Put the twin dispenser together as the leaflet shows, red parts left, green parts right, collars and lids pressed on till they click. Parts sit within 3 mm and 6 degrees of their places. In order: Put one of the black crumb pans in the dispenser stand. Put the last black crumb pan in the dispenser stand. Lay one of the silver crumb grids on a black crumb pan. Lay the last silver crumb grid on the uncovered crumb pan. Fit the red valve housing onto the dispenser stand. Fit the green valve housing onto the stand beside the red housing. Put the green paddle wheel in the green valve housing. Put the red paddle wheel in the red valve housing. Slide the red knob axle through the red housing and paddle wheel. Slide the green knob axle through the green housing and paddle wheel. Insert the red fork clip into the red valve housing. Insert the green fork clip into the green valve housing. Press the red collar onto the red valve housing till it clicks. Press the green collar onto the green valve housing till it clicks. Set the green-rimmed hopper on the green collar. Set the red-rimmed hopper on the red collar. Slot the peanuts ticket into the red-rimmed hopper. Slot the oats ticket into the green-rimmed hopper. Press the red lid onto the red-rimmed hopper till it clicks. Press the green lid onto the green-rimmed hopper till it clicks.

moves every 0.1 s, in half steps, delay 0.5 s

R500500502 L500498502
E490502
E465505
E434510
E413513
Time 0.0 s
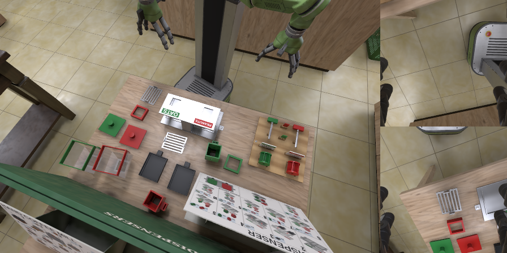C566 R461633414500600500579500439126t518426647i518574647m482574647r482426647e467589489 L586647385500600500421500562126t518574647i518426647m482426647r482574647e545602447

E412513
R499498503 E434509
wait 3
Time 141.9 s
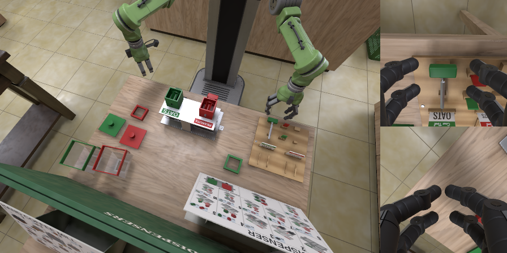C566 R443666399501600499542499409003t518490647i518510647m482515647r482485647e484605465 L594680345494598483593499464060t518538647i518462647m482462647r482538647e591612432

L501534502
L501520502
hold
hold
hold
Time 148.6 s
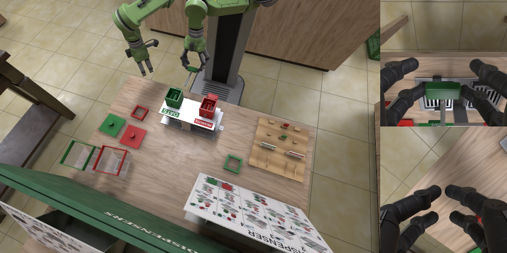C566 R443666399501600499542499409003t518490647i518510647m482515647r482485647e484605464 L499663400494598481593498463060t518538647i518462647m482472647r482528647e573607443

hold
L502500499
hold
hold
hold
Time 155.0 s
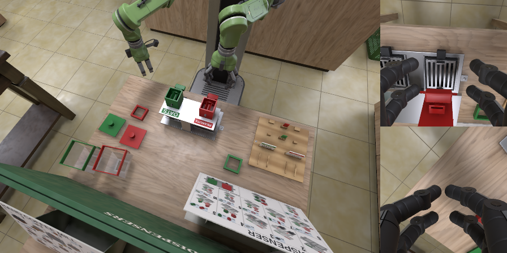C566 R443665399501600499542499409003t518490647i518510647m482515647r482485647e484605465 L530654369495599491595502468060t518538647i518462647m482462647r482538647e577605436

L601522450498502492500
L601526452500502494500
L602532456501502496500
L603532460501502498500
L606534463502502499500
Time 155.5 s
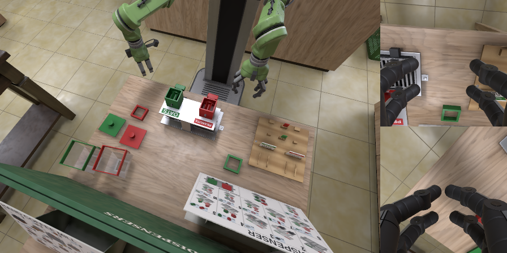C566 R443665399501600499542499409003t518490647i518510647m482515647r482485647e484605465 L557654357499600493595499469060t518538647i518462647m482462647r482538647e583605433

L604536464504502501500
L600542465504504501500
L593544469504504501500
L570544477
L546540486502502499500
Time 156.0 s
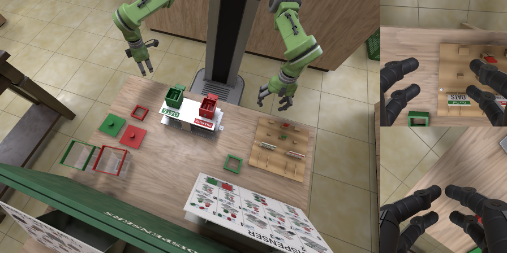C566 R443665399501600499542499409003t518490647i518510647m482515647r482485647e484605465 L583662345502600495594497467060t518538647i518462647m482462647r482538647e587606426

L520524497
L506508500
hold
hold
hold
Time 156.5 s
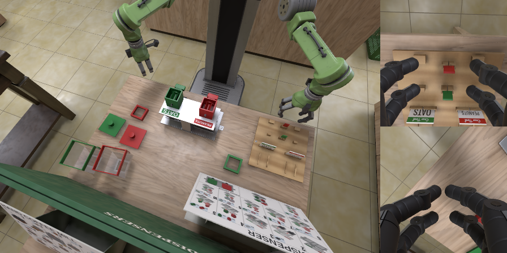C566 R444665399501600499542499409003t518490647i518510647m482515647r482485647e484605465 L605673338499600500594500465060t518538647i518462647m482462647r482538647e594605415

hold
L498498501
hold
hold
L499498502
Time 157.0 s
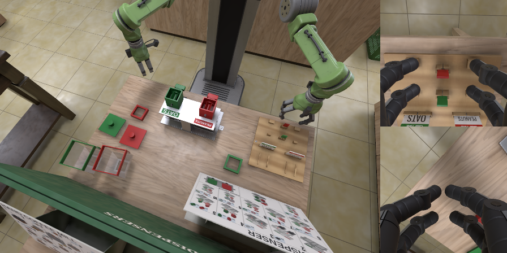C566 R443665399501600499542499409003t518490647i518510647m482515647r482485647e484605465 L606675337500600500593500464060t518538647i518462647m482462647r482538647e595605413

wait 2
L501516502t500494500i500506500m500506500r500494500
L501534502502498499500t500488500i500511500m500511500r500489500
L501544502t500488500i500512500m500512500r500488500
L500540500500500500500t500495499i500508499m500508499r500492499
L499532504t500484494i500524492m500524492r500476492
L499518504t500497499i500504499m500504499r500496499
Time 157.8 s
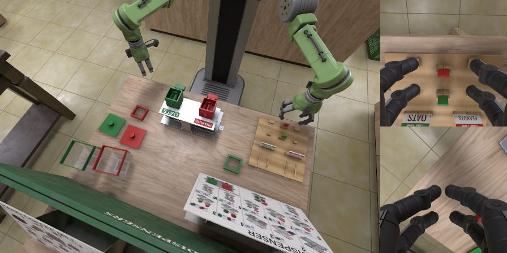C566 R443665399501600499542499409003t518490647i518510647m482515647r482485647e484605465 L606675337500600500593500464060t518538647i518462647m482462647r482538647e595606413

Lt500488497i500515495m500515495r500485495
L501502502t500506503i500490504m500491504r500509504
L501500502m500492503r500508503
Lm500490503r500510503
Lm500496501r500504501
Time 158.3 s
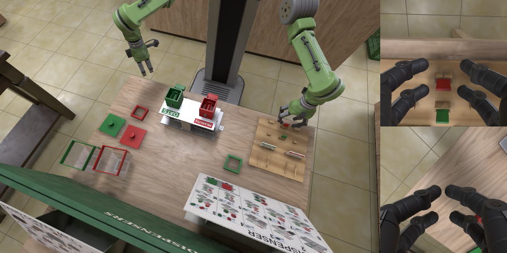C566 R443665399501600500542499409003t518490647i518510647m482515647r482485647e484605465 L606685337500600501594500465031t518524646i518478645m482477646r482523645e595606411

Lm500509500r500491500
Lm500512500r500489500
Lr500489500
hold
Lm500506499r500493499
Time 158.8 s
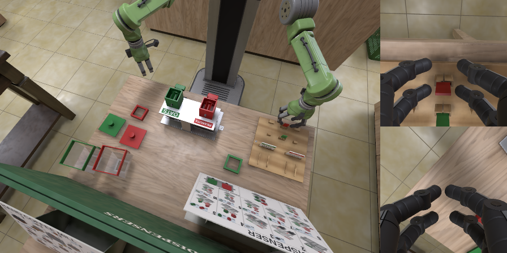C566 R443665399501600499542499409003t518490647i518510647m482515647r482485647e484605465 L606686337500600501594500465031t518523646i518477647m482476647r482524647e595607412

Lm500509497r500490497
Lm500512496r500488496
Lm500515494r500486494
Lm500517493r500485494
Lm500518493r500484493
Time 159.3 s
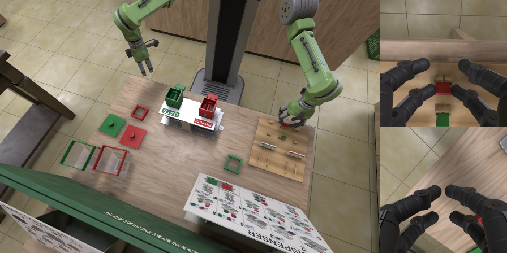C566 R443665399501600499542499409003t518490647i518510647m482515647r482485647e484605465 L606686337500600501594500465033t518524647i518476647m482484648r482516648e595607412

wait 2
L501490502
L499480502
L499468502
L499462502
L500460500
L501464502
L501476502
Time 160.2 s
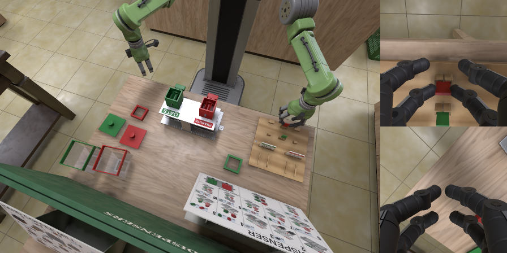C566 R443665399501600500542499409003t518490647i518510647m482515647r482485647e484605465 L606685337500600501594500465033t518524647i518476647m482484647r482515647e595606412

hold
hold
hold
L477488508
L454474514
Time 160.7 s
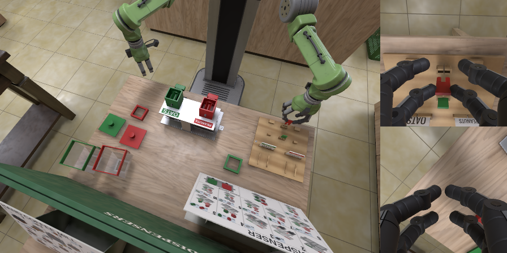C566 R443665399501600500542499409003t518490647i518510647m482515647r482485647e484605465 L606676337500600500594500465033t518524647i518476647m482484647r482515647e595605413

L429460521498502499500
L417450524
L408446527498502499500
L408446527
L410446526499500498500
L412444526
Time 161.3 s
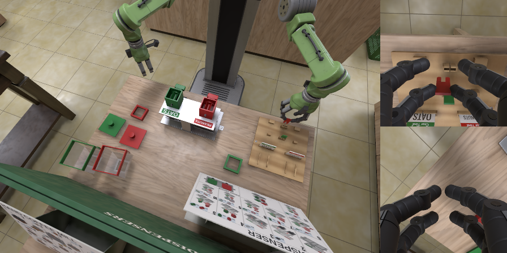C566 R444665399500600500542499409003t518490647i518510647m482515647r482485647e484605465 L602674338500600501594500465033t518524647i518476647m482484647r482515647e593605415

L410442528500498500500
L411442530502496499500
L411446530502496499500
L410450528502496499500
L405456525502496501500
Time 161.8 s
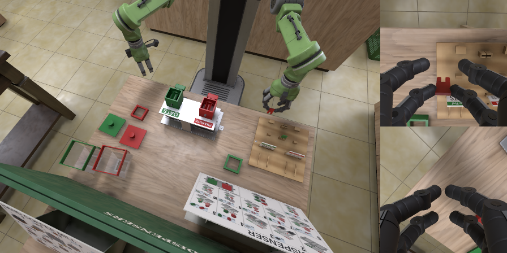C566 R443665399501600500542499409003t518490647i518510647m482515647r482485647e484605465 L577659345503600498593497464033t518524647i518476647m482484647r482515647e585603423

L400464520503498503500
L397476517503500503500
L396486513503502505500
L397500511503504505500
L405512509503504505500
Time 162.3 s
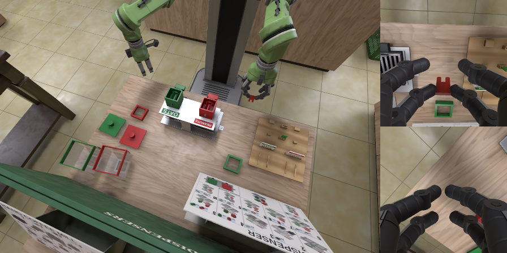C566 R443665399501600500542499409003t518490647i518510647m482515647r482485647e484605465 L556647351504600498594496467033t518524647i518476647m482484647r482515647e580598424

L432526508503504505500
L462532506
L486524504
hold
hold
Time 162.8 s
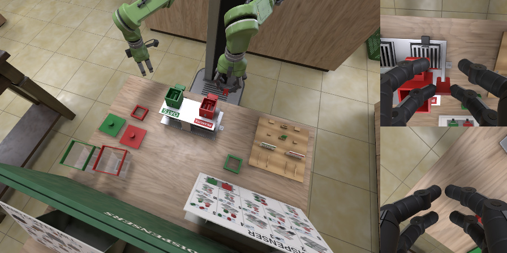C566 R443665399500600499542499409003t518490647i518510647m482515647r482485647e484605465 L530642355502600500594498466033t518524647i518476647m482484647r482515647e570592420

hold
hold
hold
Le499526498
L504500501
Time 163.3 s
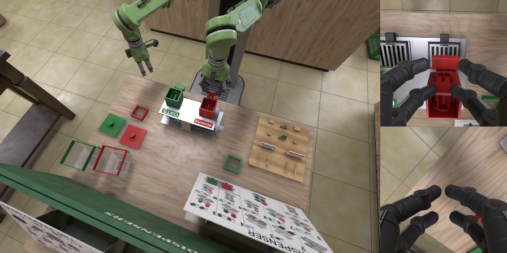C566 R443666399501600499542499409003t518490647i518510647m482515647r482485647e484605465 L519647356500600502594501465033t518524647i518476647m482484647r482515647e565592417

hold
hold
hold
L501504504498500501500
L501510504
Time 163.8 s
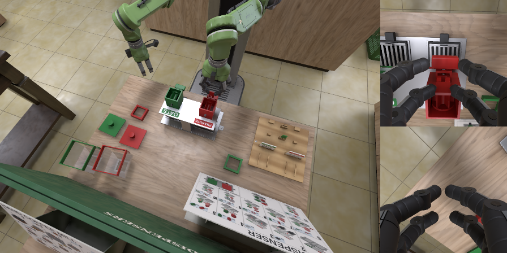C566 R443666399501600499542499409003t518490647i518510647m482515647r482485647e484605465 L520647356500600502594501465033t518524647i518476647m482484647r482515647e565594417

L501514502
L500514500
L502516501
L503516503
L502516501
L502516501
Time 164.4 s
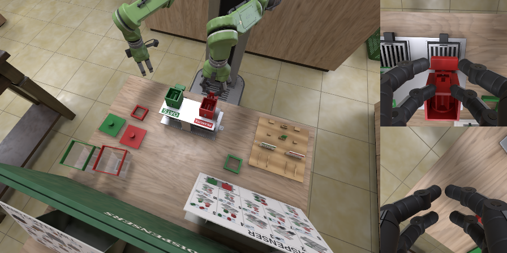C566 R443666399501600499542499409003t518490647i518510647m482515647r482485647e484605465 L520649356500600501594501465033t518524647i518476647m482484647r482515647e565595418

L502514501
L501510502
L501506502
hold
hold
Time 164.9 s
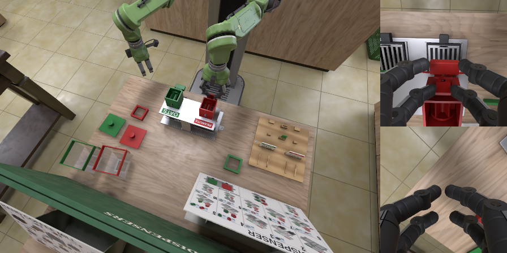C566 R443666399501600499542499409003t518490647i518510647m482515647r482485647e484605465 L520653356500600501594501465033t518524647i518476647m482484647r482515647e566597418

hold
Lm500489500r500511500
Lm500491499r500509499
Lm500491498r500509498
Lm500492500r500508500
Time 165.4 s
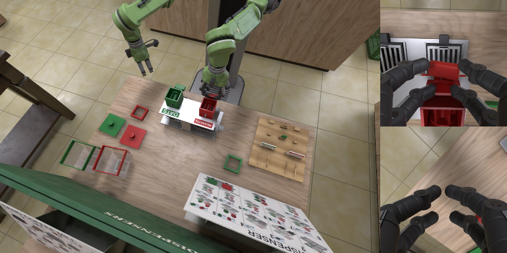C566 R443666399501600499542499409003t518490647i518510647m482515647r482485647e484605465 L520655356499600501594501465033t518524647i518476647m482484647r482515647e566597418

Lm500497500r500503500
Lm500500501r500500501
hold
hold
Lm500501500
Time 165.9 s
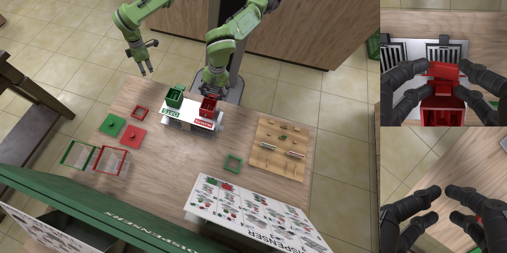C566 R443666399501600499542499409003t518490647i518510647m482515647r482485647e484605465 L520656356499600501594501465033t518524647i518476647m482477646r482523646e566598418

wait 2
Re499498498 L507480513e504508507
L516462523
L540462516500502500500
L565476501500504500500
L589490483502504499500
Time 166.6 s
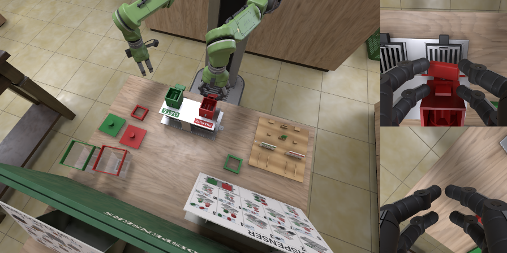C566 R443666399501600499542499409003t518490647i518510647m482515647r482485647e484605465 L520656356499600501594501465033t518524647i518476647m482475647r482525647e566597418

L604498470502504499500
L610504462502504499500
L610510461500504500500
L606512455499506498500
L601516452499506498500
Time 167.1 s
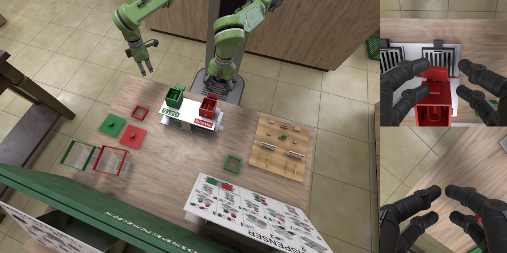C566 R443665399501600499542499409003t518490647i518510647m482515647r482485647e484605465 L529649358499600500593501463033t518524647i518476647m482475647r482525647e572599422

L598524447499506496500
L592530442497504497500
L590536441
L590538441496500499500
L591540447496496499500
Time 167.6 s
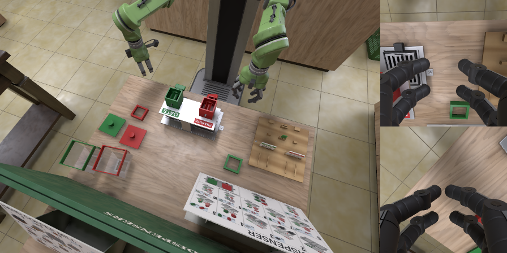C566 R443666399501600499542499409003t518490647i518510647m482515647r482485647e484605465 L554651349499600502591502460033t518524647i518476647m482475647r482525647e579600420

L595540452498494499500
L593546461498492499500
L584550465498490499500
L558552478498492499500
L534546487498494499500
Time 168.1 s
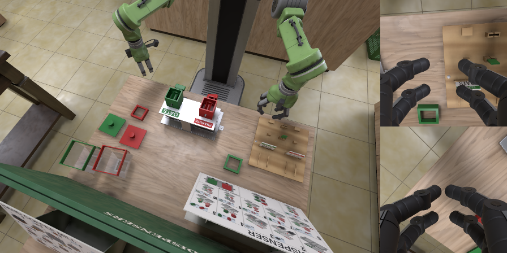C566 R443666399501600499542499409003t518490647i518510647m482515647r482485647e484605465 L580660333499600501590501457033t518524647i518476647m482475647r482525647e587601408

L512530497
hold
hold
hold
L501498502498500501500
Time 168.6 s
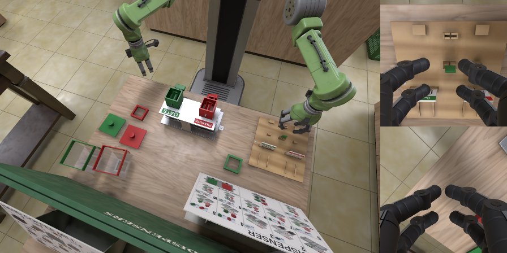C566 R444665399500600499542499409003t518490647i518510647m482515647r482485647e484605465 L599672324499600502593501463033t518524647i518476647m482475647r482525647e593599400

hold
L501508502
L499524502
L499538502
L499542502
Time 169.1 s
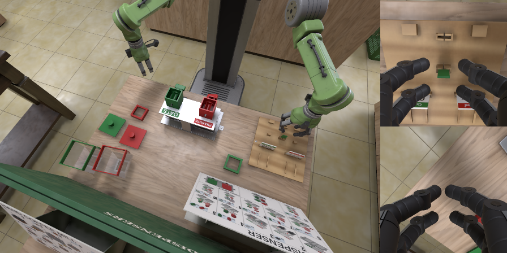C566 R443665399501600499542499409003t518490647i518510647m482515647r482485647e484605465 L601675323500600501593500464033t518524647i518476647m482475647r482525647e594599399

L501536502
L501524502
L501512502
hold
hold
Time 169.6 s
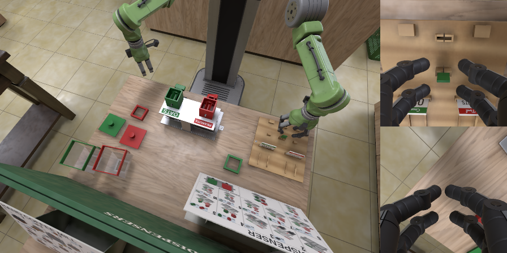C566 R443665399501600499542499409003t518490647i518510647m482515647r482485647e484605465 L601680323499600500593501464033t518524647i518476647m482475647r482525647e594599398

hold
hold
hold
L499496502
hold
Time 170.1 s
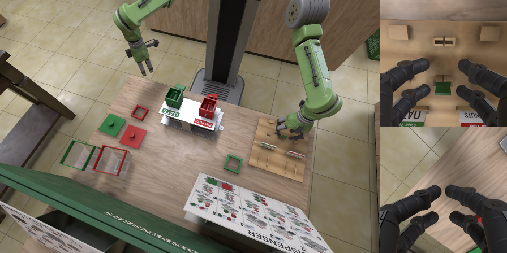C566 R443665399500600499542499409003t518490647i518510647m482515647r482485647e484605465 L601686323499600500593501464033t518524647i518476647m482475647r482525647e594599396

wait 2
Lm500512500r500489500
hold
Lr500490500
L499498502
Lm500506498r500492499
Lm500509497r500489497
Lm500512496r500486496
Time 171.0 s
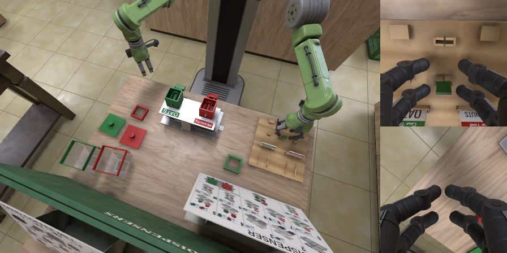C566 R443665399501600499542499409003t518490647i518510647m482515647r482485647e484605465 L601686323500600500593500464033t518524647i518476647m482477647r482523647e594599396

Lm500514494r500484494
Lm500516493r500483493
Lm500517493r500483493
hold
hold
L501490502
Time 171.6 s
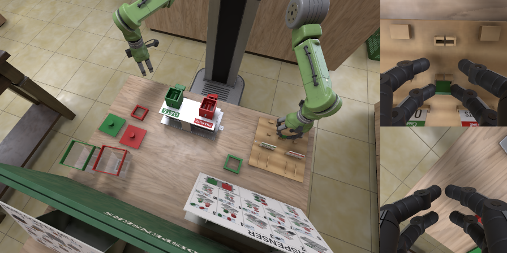C566 R443665399500600499542499409003t518490647i518510647m482515647r482485647e484605465 L601686323500600500593500464033t518524647i518476647m482484647r482515648e594599396

L501480502
L501468502
L499462504
L499458502
L499464502
L501478502
L501492502
hold
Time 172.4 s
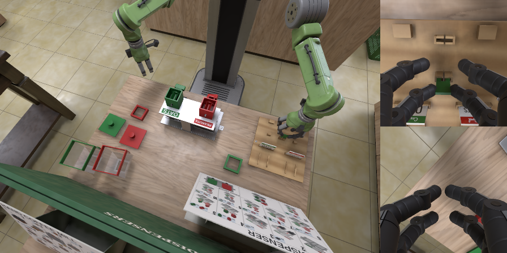C566 R443665399500600500542499409003t518490647i518510647m482515647r482485647e484605465 L601683323500600500593500464033t518524647i518476647m482485647r482515648e594599398

hold
L478488512500498500500
L453476525498498499500
L429464536495498497500
L414458542495498497500
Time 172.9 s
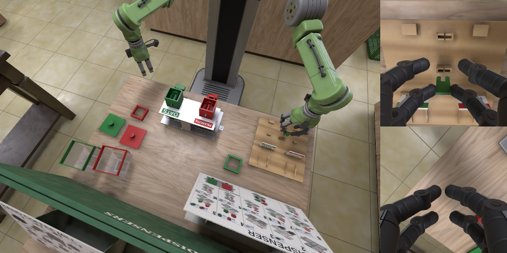C566 R443665399501600500542499409003t518490647i518510647m482515647r482485647e484605465 L601676323500600500593500464033t518524647i518476647m482485647r482515648e594599399

L407456546495500497500
L407456547
L409454547498500499500
L411454546
L411454548500502500500
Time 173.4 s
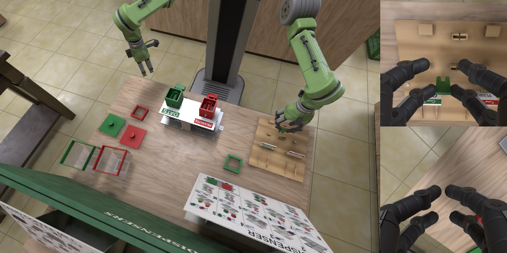C566 R444665399500600500542499409003t518490647i518510647m482515647r482485647e484605465 L593672327500600498594499465033t518524647i518476647m482485647r482515648e590602405

L412452550502504499500
L412452552504504499500
L412452552504504499500
L410454551504506499500
L410456549
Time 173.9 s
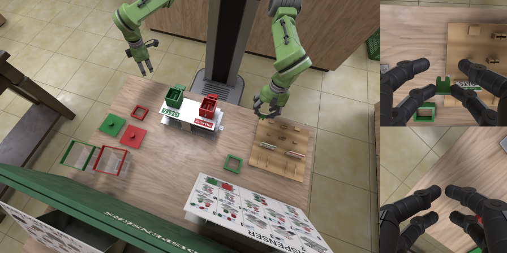C566 R443666399501600500542499409003t518490647i518510647m482515647r482485647e484605465 L569661338503600494594495466033t518524647i518476647m482485647r482515648e583604417

L407462547504504501500
L404464544504502501500
L401468541504502501500
L398474537504502501500
L397480534505500503500
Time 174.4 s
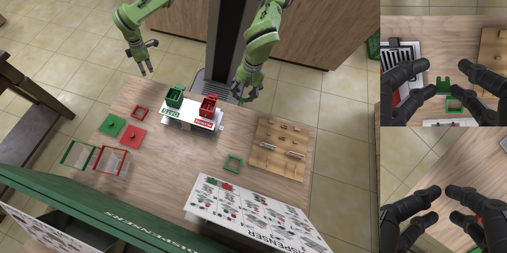C566 R443665399501600500542499409003t518490647i518510647m482515647r482485647e484605465 L547649351504600495592494462033t518524647i518476647m482485647r482515648e576600423

L397486532
L394492528503496503500
L395500524503496503500
L397512519502496506500
L407526516502494506500
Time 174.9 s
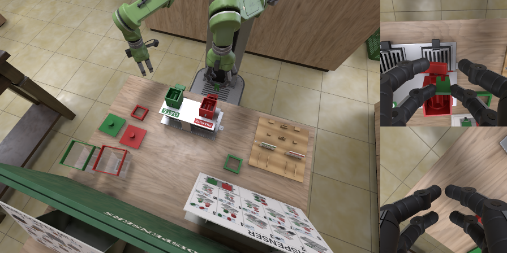C566 R443665399500600500542499409003t518490647i518510647m482515647r482485647e484605465 L522641362505600498592495460033t518524647i518476647m482485647r482515648e566593422

L435536511
L465536507499496504500
L488526503
hold
hold
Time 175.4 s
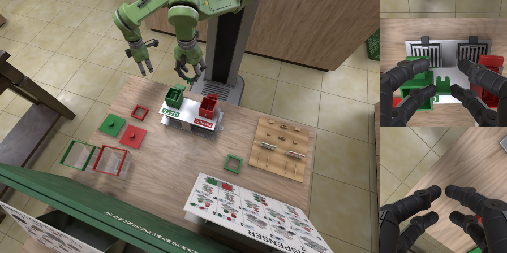C566 R443666399500600499542499409003t518490647i518510647m482515647r482485647e484605465 L494640368503600501593497462033t518524647i518476647m482485647r482515648e551586418

hold
hold
hold
hold
L504500501
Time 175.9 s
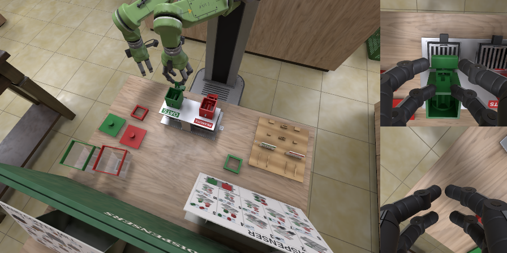C566 R443666399501600499542499409003t518490647i518510647m482515647r482485647e484605465 L484647370502600501594499465033t518524647i518476647m482485647r482515648e545586416

hold
hold
hold
L502504501
L502510499498502501500
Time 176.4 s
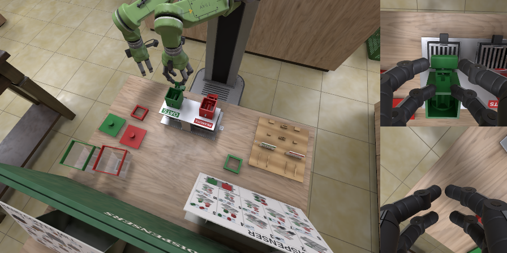C566 R443666399501600499542499409003t518490647i518510647m482515647r482485647e484605465 L484647370501600501594499465033t518524647i518476647m482485647r482515648e545586416

L504514499
L502514501
L503516503
L503516503
L504516501
L502516501
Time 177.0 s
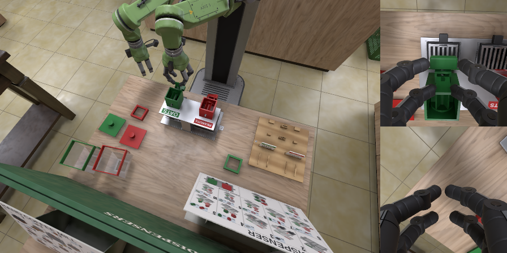C566 R443666399501600499542499409003t518490647i518510647m482515647r482485647e484605465 L485649369501600501594499465033t518524647i518476647m482485647r482515648e545586416

L502514501
L502510501
hold
hold
hold
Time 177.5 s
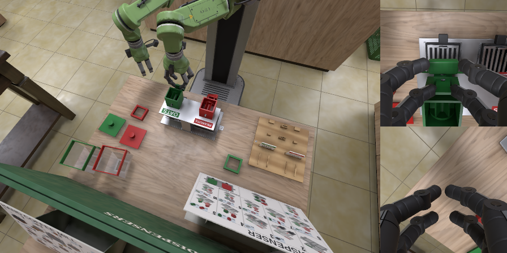C566 R443666399501600499542499409003t518490647i518510647m482515647r482485647e484605465 L485653369501600500593499464033t518524647i518476647m482485647r482515648e545588417

hold
hold
L505500503
hold
hold
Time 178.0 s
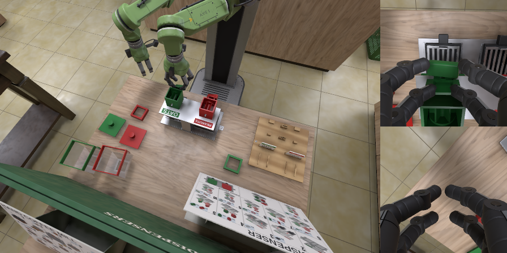C566 R443666399501600499542499409003t518490647i518510647m482515647r482485647e484605465 L485655369501600500593499464033t518524647i518476647m482485647r482515648e545589417

hold
Lm500490500r500510500
hold
Lm500491499r500509499
Lm500491500r500509500
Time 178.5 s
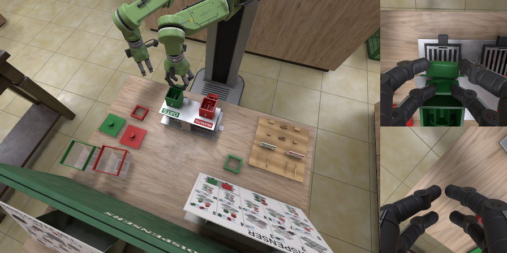C566 R443666399501600499542499409003t518490647i518510647m482515647r482485647e484605465 L485655370501600500593499464033t518524647i518476647m482485647r482515648e546589417

Lm500498500r500503500
Lr500501500
Lm500502500r500498500
Lr500498499
hold
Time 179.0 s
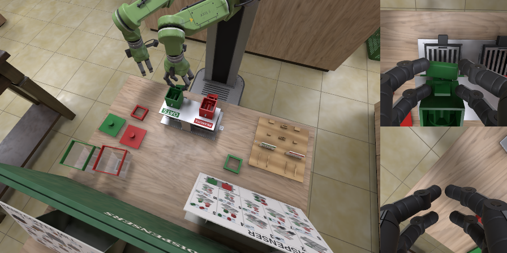C566 R443666399501600499542499409003t518490647i518510647m482515647r482485647e484605465 L485656369501600500593499464033t518524647i518476647m482476647r482524647e546589417

hold
L507478513
L516462523
L544462524498502501500
L574478515496502501500
L600492504
